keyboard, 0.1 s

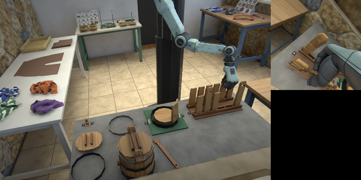R 598 787 1130, -16 95 26, 16 28 -95, 19, tips 19 6 149, 26 42 126, 7 46 126, -13 48 80. Base. Camera 935, -4 56 83, 100 8 0

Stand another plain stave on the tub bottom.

> x19 thumb -2 10 1
